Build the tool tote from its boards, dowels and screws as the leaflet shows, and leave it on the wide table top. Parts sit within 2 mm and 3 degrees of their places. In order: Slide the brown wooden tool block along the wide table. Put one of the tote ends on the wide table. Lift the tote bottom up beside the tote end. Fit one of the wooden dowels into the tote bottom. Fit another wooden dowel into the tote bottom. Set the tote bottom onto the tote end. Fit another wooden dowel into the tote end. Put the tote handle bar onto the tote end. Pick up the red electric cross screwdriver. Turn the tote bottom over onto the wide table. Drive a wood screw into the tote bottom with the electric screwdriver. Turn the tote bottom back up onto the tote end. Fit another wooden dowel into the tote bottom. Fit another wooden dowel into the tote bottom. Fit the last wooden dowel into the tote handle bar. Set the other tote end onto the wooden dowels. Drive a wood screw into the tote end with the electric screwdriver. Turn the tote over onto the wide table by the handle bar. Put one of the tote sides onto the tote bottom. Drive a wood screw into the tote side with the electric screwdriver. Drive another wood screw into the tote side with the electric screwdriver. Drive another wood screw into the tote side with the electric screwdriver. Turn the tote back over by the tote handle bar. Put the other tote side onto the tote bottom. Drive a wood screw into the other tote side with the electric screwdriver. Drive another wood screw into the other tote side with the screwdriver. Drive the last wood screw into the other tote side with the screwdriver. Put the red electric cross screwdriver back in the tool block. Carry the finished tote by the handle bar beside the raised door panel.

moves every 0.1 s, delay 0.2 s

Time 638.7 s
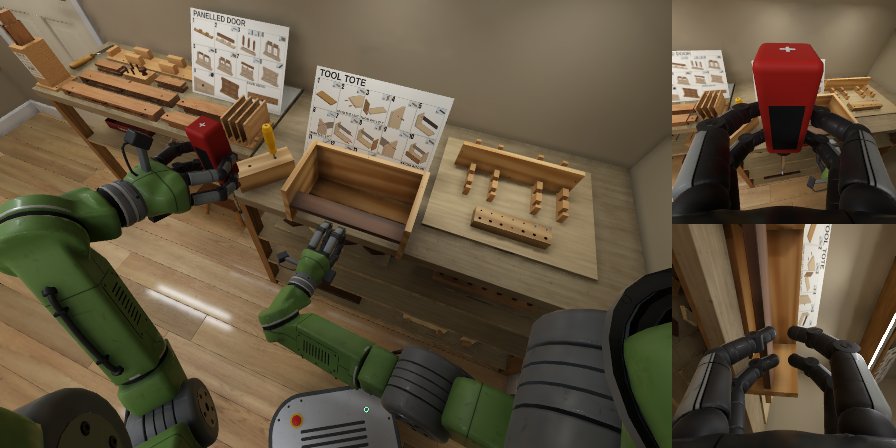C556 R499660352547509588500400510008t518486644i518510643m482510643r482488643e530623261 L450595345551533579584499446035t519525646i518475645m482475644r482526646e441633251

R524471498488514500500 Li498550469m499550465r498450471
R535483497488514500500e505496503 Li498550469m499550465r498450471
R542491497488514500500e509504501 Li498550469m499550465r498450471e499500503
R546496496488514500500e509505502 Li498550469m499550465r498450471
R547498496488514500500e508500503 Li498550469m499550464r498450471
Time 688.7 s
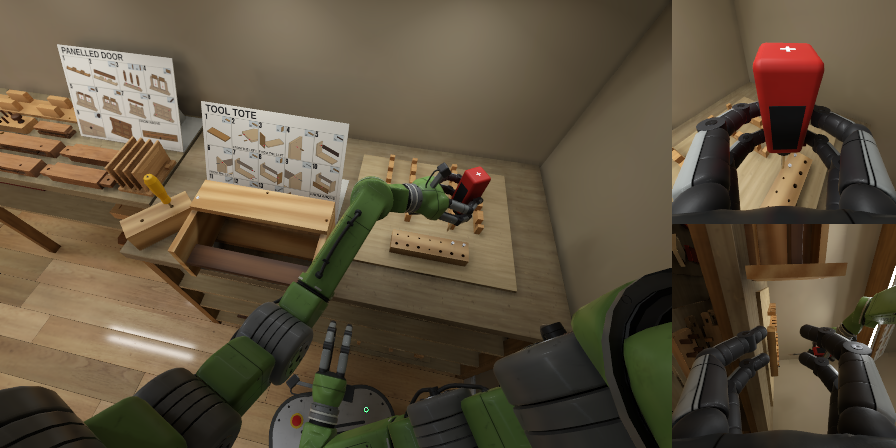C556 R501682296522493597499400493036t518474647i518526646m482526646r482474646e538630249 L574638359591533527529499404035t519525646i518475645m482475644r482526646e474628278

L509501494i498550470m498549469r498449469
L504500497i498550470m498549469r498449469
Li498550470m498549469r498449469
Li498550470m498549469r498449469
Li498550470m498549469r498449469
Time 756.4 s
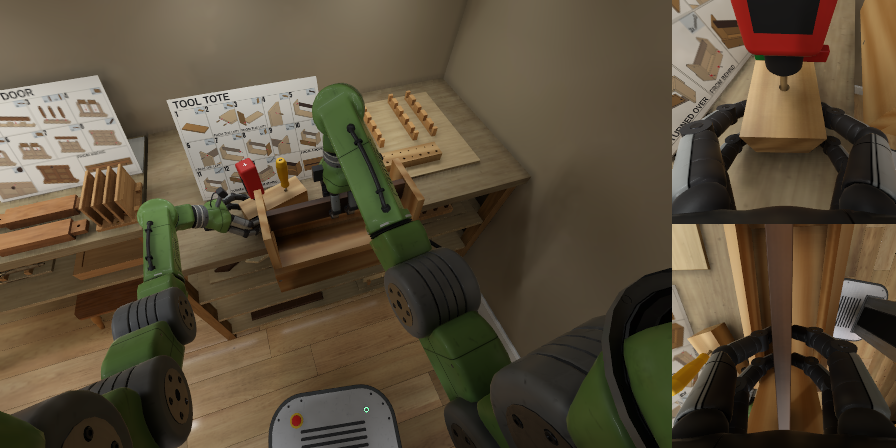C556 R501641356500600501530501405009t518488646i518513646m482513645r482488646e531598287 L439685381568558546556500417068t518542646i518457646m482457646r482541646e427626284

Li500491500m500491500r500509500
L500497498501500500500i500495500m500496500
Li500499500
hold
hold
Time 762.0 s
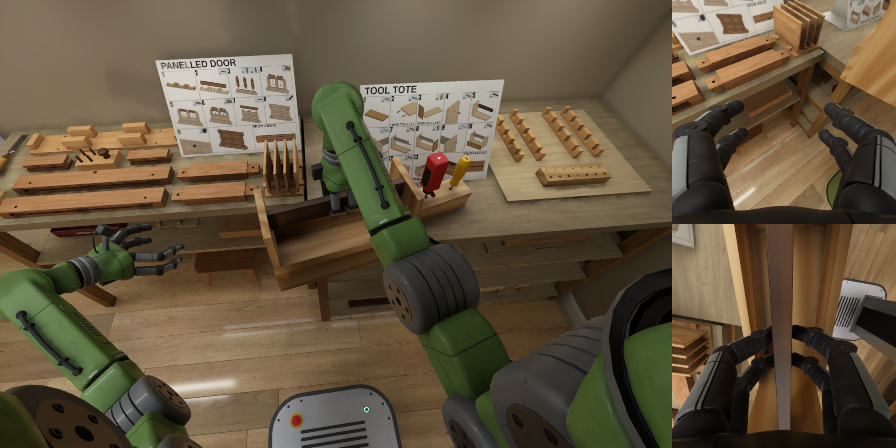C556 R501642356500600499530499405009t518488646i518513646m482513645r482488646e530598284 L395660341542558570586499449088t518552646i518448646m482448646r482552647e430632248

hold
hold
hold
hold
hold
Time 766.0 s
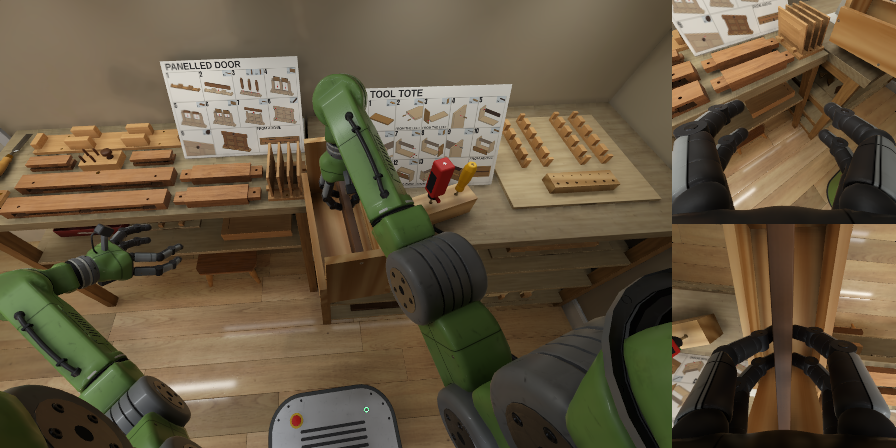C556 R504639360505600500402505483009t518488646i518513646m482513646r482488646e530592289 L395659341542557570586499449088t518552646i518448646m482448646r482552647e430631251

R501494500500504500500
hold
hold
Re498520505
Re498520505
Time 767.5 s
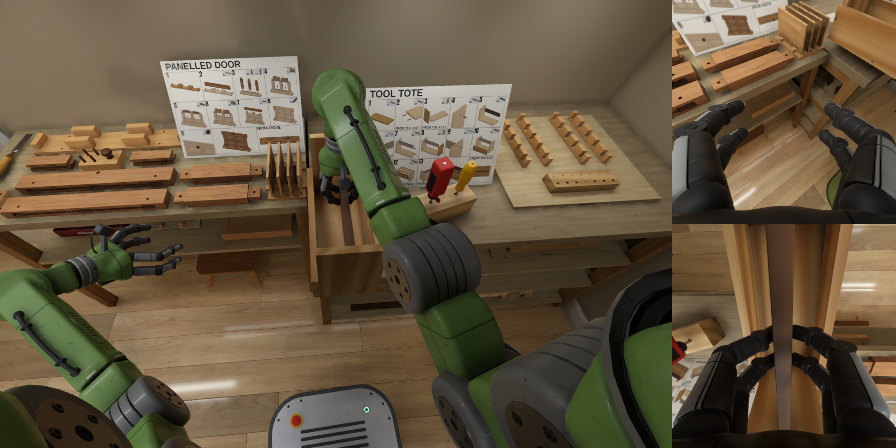C556 R504639365505600499400504491009t518488646i518513646m482513646r482488646e529591293 L395659341542557570586499449088t518552646i518448646m482448646r482552647e430630251

R497495532t500536475i500453463m500453464r500546462
R498494531
R498493531
R498494531502500500500
R497496530
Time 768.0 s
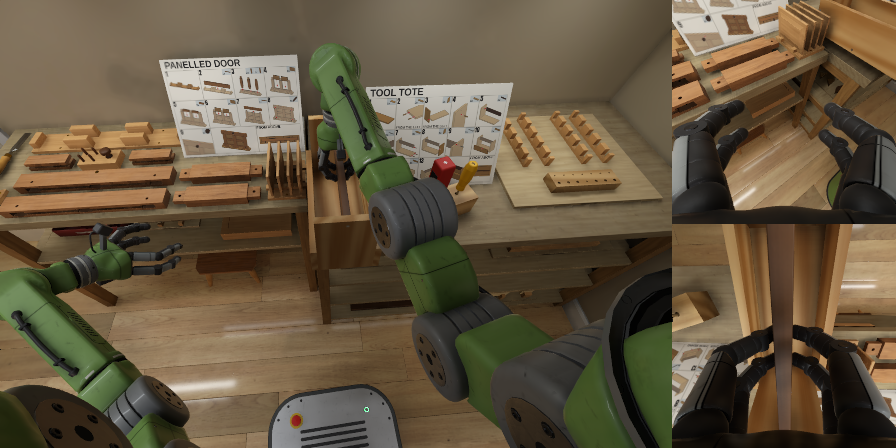C556 R502639382505600498400505491009t518489646i518513646m482513646r482488646e525588309 L395658341542558570586499449088t518552646i518448646m482448646r482552647e431630250

R498497528
R499501521
R500504514
R501506507
R501505504
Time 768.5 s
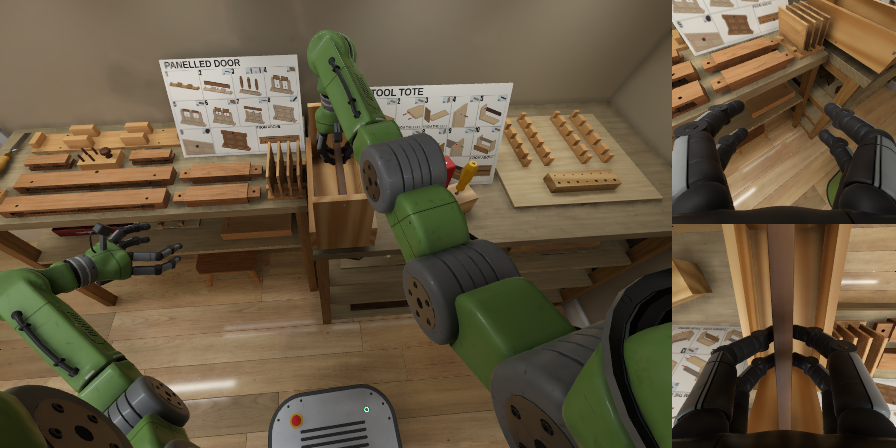C556 R501642397505600499401505491009t518489646i518513646m482513646r482488646e522580322 L395658341542558570586499449088t518552646i518448646m482448646r482552647e431630250

R501504500
R500502499
R500502498
R501501497
hold
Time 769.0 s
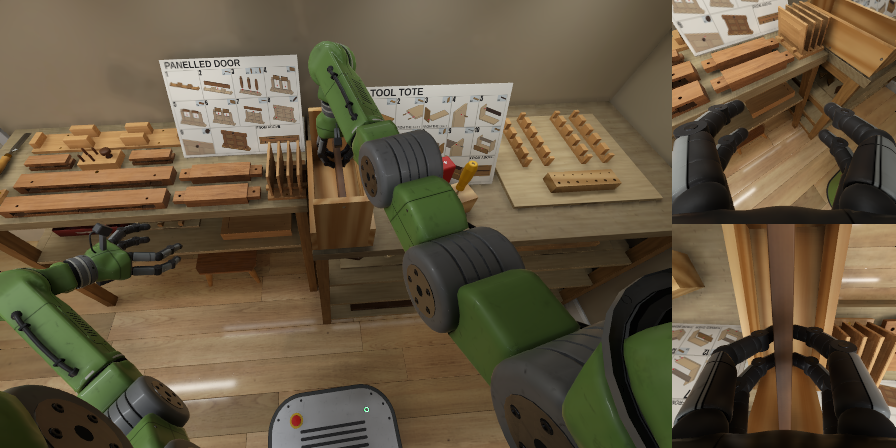C556 R501648400505600500401505491009t518489646i518513646m482513646r482488646e522581325 L395658341542557570586499449088t518552646i518448646m482448646r482552647e431630250

hold
R501496497
hold
hold
hold
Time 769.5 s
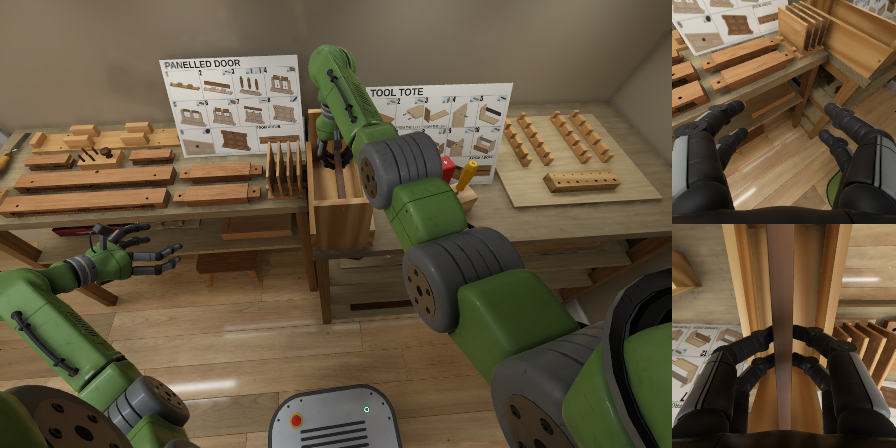C556 R501649400505600500401505491009t518489646i518513646m482513646r482488646e522582326 L395658341542557570586499449088t518552646i518448646m482448646r482552647e431630250

R501494497
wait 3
R501499497t500532480i500457470m500458471r500541470
Rt500514494i500479491m500480491r500520491
R502500497t500499500i500500501m500500501r500500501
Rt500499500i500501500m500501500r500499500e500503500
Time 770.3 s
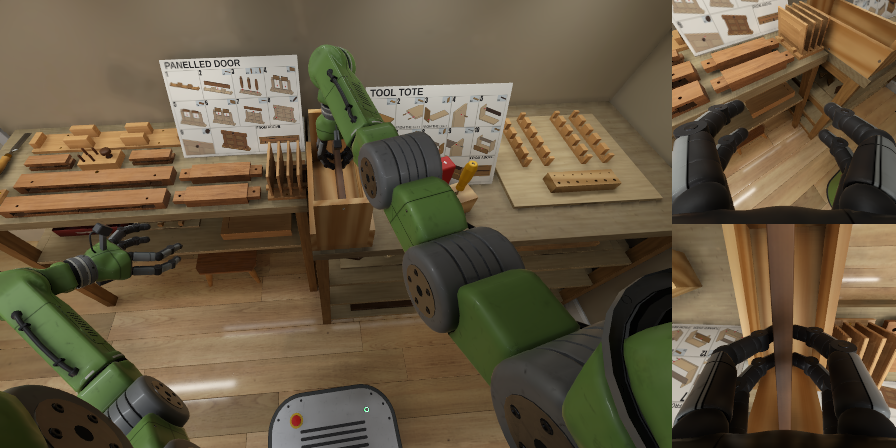C556 R501649400505600500401505491009t518489646i518513646m482513646r482488646e522582326 L395658341542557570586499449088t518552646i518448646m482448646r482552647e431630250

Rt500499499i500501499m500501499r500499499
Rt500499499i500501499m500501499r500499499
Rt500496499i500504499m500504499r500496499
Rt500489500i500510500m500511500r500489500
Rt500487500i500513500m500514500r500487500
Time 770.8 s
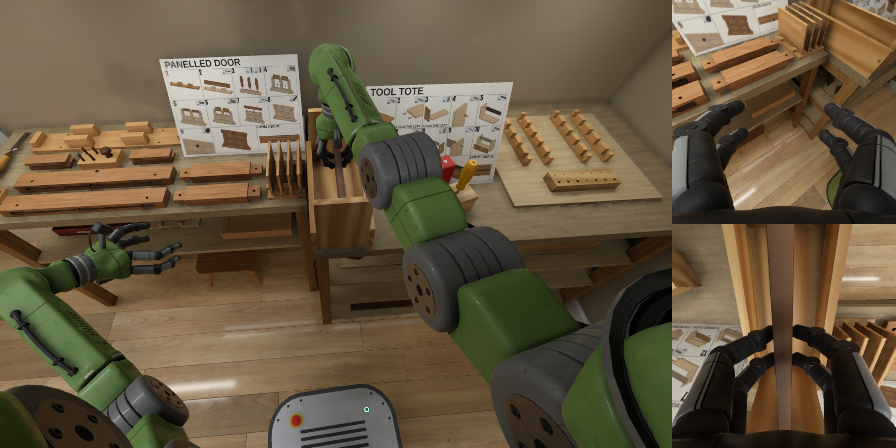C556 R501648400505600500401505491015t518486646i518516646m482516646r482485647e522582326 L395658341542557570586500449088t518552646i518448646m482448646r482552647e431630251

R501499498i500509500m500509500
Rt500496500i500504500m500504500r500495500
hold
Rm500500501
hold
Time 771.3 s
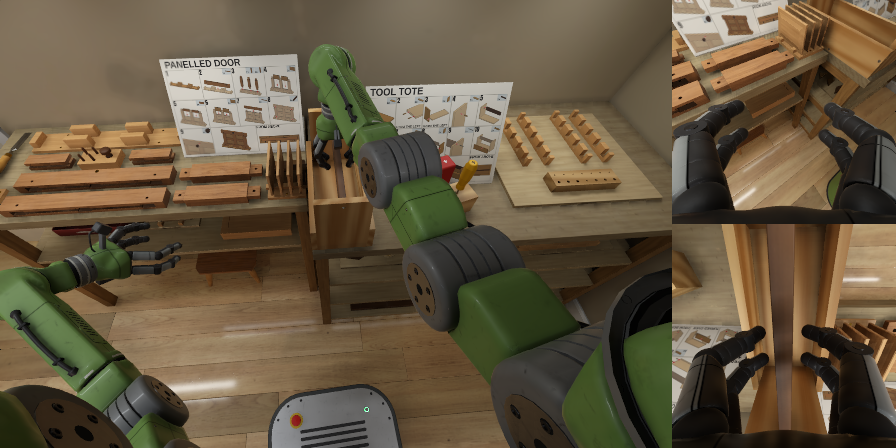C556 R501649400505600500401505491040t518472646i518528646m482528646r482472647e522582326 L395658341542557570586499449088t518552646i518448646m482448646r482552647e430630251

Re500504500 Le499499501
R501492498
R501482498
R501468498
R502460497
R503457493501500500500
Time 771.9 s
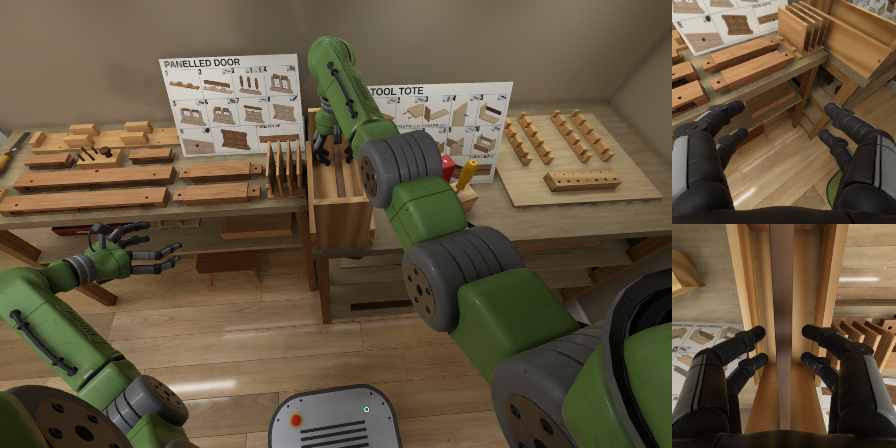C556 R501644400505600500401505491040t518472646i518528646m482528647r482472647e522582326 L395657341542557570586499449088t518552646i518448646m482448646r482552647e430629251

R505461487e503495491 Le499499501
R507473480504500500500
R509484475509500501500
R510492471511500501500
R512494466513501501500
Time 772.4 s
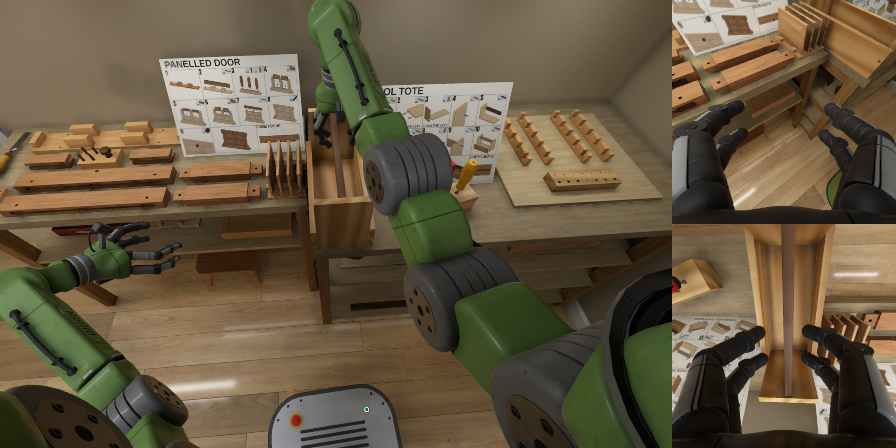C556 R502625395504600506401505491040t518472646i518528646m482528647r482472647e523578321 L395657341542557570586499449088t518552646i518448646m482448646r482552647e431629251

R513495462514501501500
R514496458514500501500
R515497456515500500500
R514497458514500500500
R509498474508500500500
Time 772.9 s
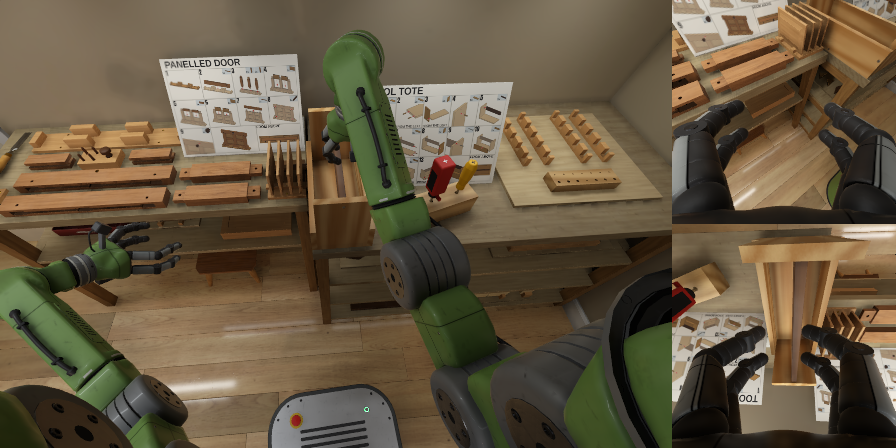C556 R508622377502594533400505493040t518472646i518528646m482528647r482472647e530598296 L395657341542557570586499449088t518552646i518448646m482448646r482552647e430629251

R504500490
hold
hold
hold
hold
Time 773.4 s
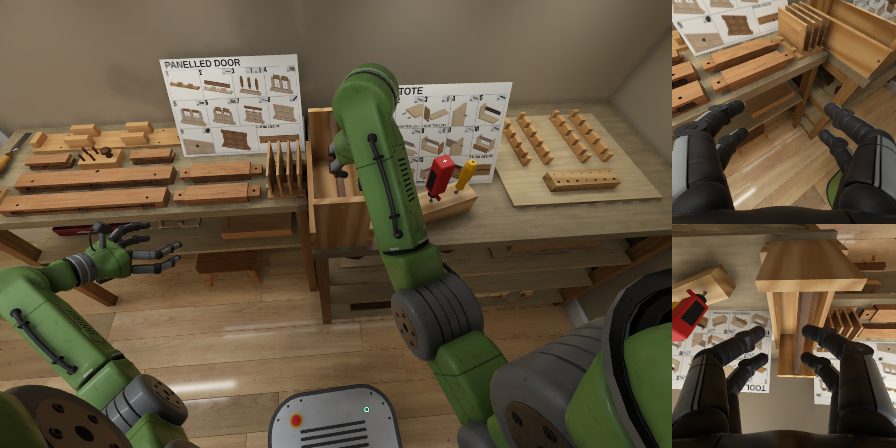C556 R511621369502590542400505494040t518472646i518528646m482528647r482472647e534607282 L395657342542557570586499449088t518552646i518448646m482448646r482552647e430629252

hold
R501499497
hold
hold
hold
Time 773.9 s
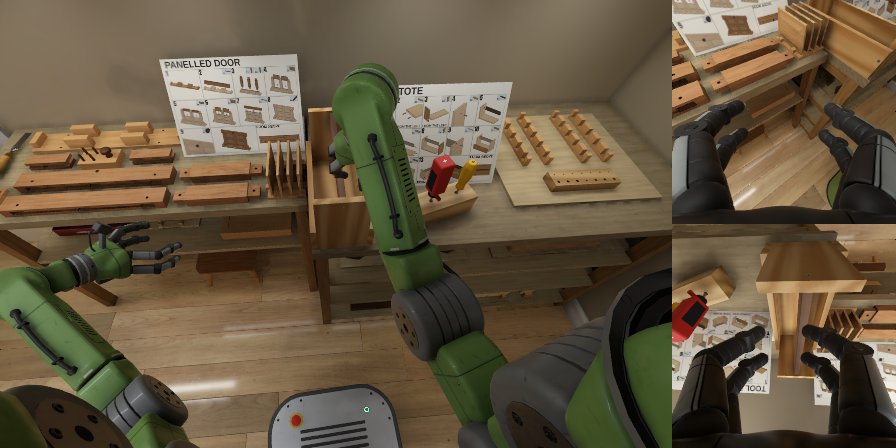C556 R511621368502591542400505494040t518472646i518528646m482528647r482472647e534607282 L395657342542557570586500449088t518552646i518448646m482448646r482552647e430629252

hold
hold
hold
R501499499
hold
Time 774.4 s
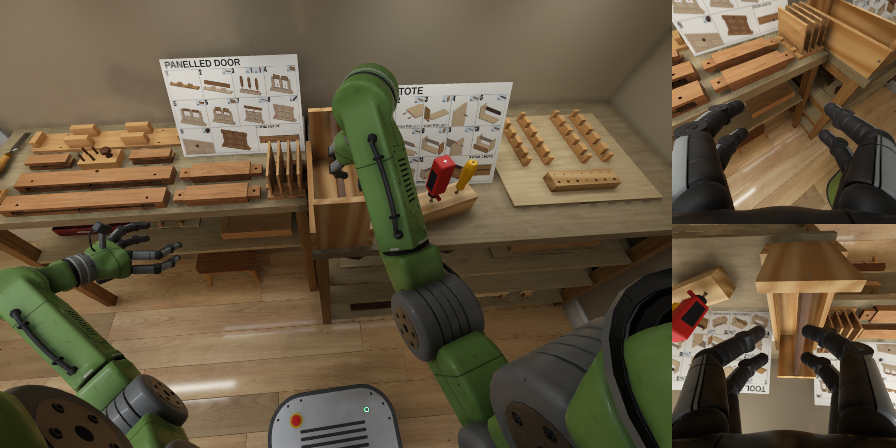C556 R511621368502591542400505494040t518472646i518528646m482528647r482472647e534607282 L395657342542557570586499449088t518552646i518448646m482448646r482552647e430629251

hold
hold
hold
hold
hold
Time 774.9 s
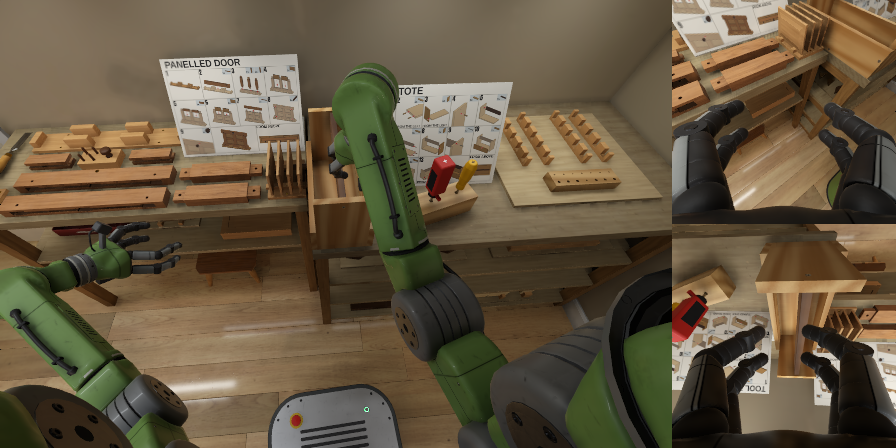C556 R511621368502591542400505494040t518472646i518528646m482528647r482472647e534607282 L395657342542557570586499449088t518552646i518448646m482448646r482552647e430629251

done
